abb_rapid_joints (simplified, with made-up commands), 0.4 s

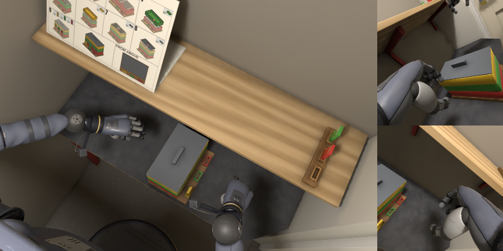R joints -1 38 -22 126 13 -68 39, 452 -212 1047, 10 6 -99, 99 4 10, 27, tips 15 18 124, 15 76 125, 7 43 74, -10 40 66, -22 39 60. L joints 18 51 -53 91 118 -22 -80, 470 169 954, 22 -34 -91, -49 77 -41, 37, tips 15 -21 124, 21 -73 125, 4 -73 125, -13 -73 122, -28 -75 109. Torso joints 930. Base. Camera 226 -166 2115, 31 16 -94, 51 -86 3
T_ROB_R: MoveAbsJ [-1.1,38.3,-22.2,125.7,12.6,-68.0,39.0], v10, fine, tool0;
T_ROB_R: g_MoveTo 26.9;
T_ROB_R: Set_thumb [14.7,17.7,123.8];
T_ROB_R: Set_index [14.7,76.2,125.3];
T_ROB_R: Set_middle [6.7,43.1,73.8];
T_ROB_R: Set_ring [-9.8,40.2,66.0];
T_ROB_R: Set_little [-21.5,39.0,59.7];
T_ROB_L: MoveAbsJ [18.1,50.7,-53.0,90.9,117.9,-21.9,-79.7], v10, fine, tool0;
T_ROB_L: g_MoveTo 37.0;
T_ROB_L: Set_thumb [14.6,-20.6,123.7];
T_ROB_L: Set_index [21.0,-72.6,125.1];
T_ROB_L: Set_middle [4.0,-72.7,124.9];
T_ROB_L: Set_ring [-12.7,-73.3,121.6];
T_ROB_L: Set_little [-27.8,-75.0,109.1];
Set_torso [930.0];
Set_base [0.0,0.0,0.0];

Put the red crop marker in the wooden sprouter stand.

T_ROB_R: MoveAbsJ [5.5,46.4,-15.9,132.0,27.2,-75.4,37.2], v300, fine, tool0;
T_ROB_R: g_MoveTo 27.0;
T_ROB_R: Set_thumb [14.8,18.3,123.8];
T_ROB_R: Set_index [14.7,76.3,125.2];
T_ROB_R: Set_middle [6.7,43.5,73.1];
T_ROB_R: Set_ring [-9.9,39.4,65.5];
T_ROB_R: Set_little [-21.5,39.6,58.9];
T_ROB_L: MoveAbsJ [18.1,50.8,-53.1,91.0,117.8,-21.8,-79.6], v10, fine, tool0;
T_ROB_L: Set_thumb [14.7,-20.6,123.7];
T_ROB_L: Set_index [20.9,-72.6,125.1];
T_ROB_L: Set_middle [4.1,-72.7,124.8];
T_ROB_L: Set_ring [-12.6,-73.0,121.5];
T_ROB_L: Set_little [-27.8,-75.1,109.1];
Set_base [-0.1,0.0,0.0];
